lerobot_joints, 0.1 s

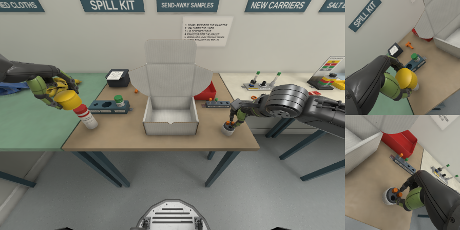R joints 89 72 -83 131 62 -77 63, 426 -256 881, 0 0 -100, 100 -1 0, 10, tips 16 30 125, 16 63 125, 7 45 63, -10 43 56, -22 41 51. L joints 89 84 -52 123 89 -84 30, 398 335 1029, 10 -2 -99, -98 16 -11, 50, tips 16 -14 124, 23 -80 125, 7 -78 125, -10 -43 56, -22 -42 51. Torso joints 289. Base. Head 0 46. Camera 101 0 1259, 69 0 -72, 0 -100 0
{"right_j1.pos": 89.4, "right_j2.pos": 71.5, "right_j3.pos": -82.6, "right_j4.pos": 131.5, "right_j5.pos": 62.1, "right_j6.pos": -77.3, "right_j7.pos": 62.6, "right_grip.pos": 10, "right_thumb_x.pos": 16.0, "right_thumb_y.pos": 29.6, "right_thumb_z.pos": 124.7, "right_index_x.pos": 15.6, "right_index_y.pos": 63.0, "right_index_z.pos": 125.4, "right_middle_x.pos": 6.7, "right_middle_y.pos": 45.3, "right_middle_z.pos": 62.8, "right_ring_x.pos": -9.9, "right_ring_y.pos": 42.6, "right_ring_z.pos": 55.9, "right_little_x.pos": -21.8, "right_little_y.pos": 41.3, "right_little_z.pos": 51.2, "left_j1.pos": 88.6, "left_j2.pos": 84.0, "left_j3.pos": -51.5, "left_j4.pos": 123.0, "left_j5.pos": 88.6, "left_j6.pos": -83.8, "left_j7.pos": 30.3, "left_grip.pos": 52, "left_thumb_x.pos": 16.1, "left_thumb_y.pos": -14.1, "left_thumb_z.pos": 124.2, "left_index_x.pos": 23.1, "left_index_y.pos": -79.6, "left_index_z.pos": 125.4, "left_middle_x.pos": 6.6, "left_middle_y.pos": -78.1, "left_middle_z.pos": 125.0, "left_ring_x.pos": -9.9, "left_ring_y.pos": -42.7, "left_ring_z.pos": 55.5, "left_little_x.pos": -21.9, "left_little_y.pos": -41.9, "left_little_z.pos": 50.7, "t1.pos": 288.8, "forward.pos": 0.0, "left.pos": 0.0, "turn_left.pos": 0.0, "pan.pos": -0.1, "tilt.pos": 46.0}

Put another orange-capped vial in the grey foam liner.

{"right_j1.pos": 90.6, "right_j2.pos": 70.3, "right_j3.pos": -81.5, "right_j4.pos": 129.5, "right_j5.pos": 64.3, "right_j6.pos": -77.8, "right_j7.pos": 60.4, "right_grip.pos": 16, "right_thumb_x.pos": 16.0, "right_thumb_y.pos": 25.6, "right_thumb_z.pos": 124.6, "right_index_x.pos": 14.6, "right_index_y.pos": 68.7, "right_index_z.pos": 125.4, "right_middle_x.pos": 6.7, "right_middle_y.pos": 44.3, "right_middle_z.pos": 66.4, "right_ring_x.pos": -10.0, "right_ring_y.pos": 41.9, "right_ring_z.pos": 59.7, "right_little_x.pos": -21.8, "right_little_y.pos": 40.3, "right_little_z.pos": 54.2, "left_j1.pos": 88.6, "left_j2.pos": 84.0, "left_j3.pos": -51.6, "left_j4.pos": 123.0, "left_j5.pos": 88.6, "left_j6.pos": -83.8, "left_j7.pos": 30.3, "left_grip.pos": 36, "left_thumb_x.pos": 16.4, "left_thumb_y.pos": -32.3, "left_thumb_z.pos": 121.2, "left_index_x.pos": 22.7, "left_index_y.pos": -70.5, "left_index_z.pos": 124.2, "left_middle_x.pos": 6.8, "left_middle_y.pos": -69.2, "left_middle_z.pos": 123.0, "left_ring_x.pos": -10.1, "left_ring_y.pos": -42.5, "left_ring_z.pos": 55.7, "left_little_x.pos": -21.4, "left_little_y.pos": -41.5, "left_little_z.pos": 51.1, "t1.pos": 288.8, "forward.pos": 0.0, "left.pos": 0.0, "turn_left.pos": 0.0, "pan.pos": -0.2, "tilt.pos": 46.0}
